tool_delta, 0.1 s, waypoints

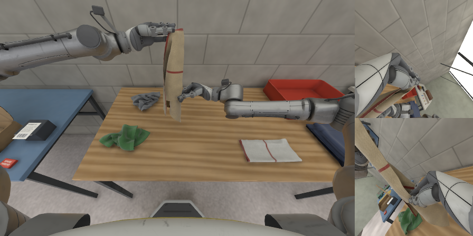R 13 352 440, -90 24 -35, -36 0 93, 0, tips 18 48 134, 26 56 136, 4 47 133, -11 50 131. L -21 102 472, 96 -9 -26, -27 -1 -96, 0, tips 18 -48 134, 27 -54 135, 7 -52 136, -11 -51 131. Base. Head 0 49. Camera 621, 0 75 66, 100 0 0

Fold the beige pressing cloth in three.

R500500500498500500501t504534482i493477489m502493496r500502501 L500500499500499500501t501485494i496511496m499506497r500500500 B500501500 E496499
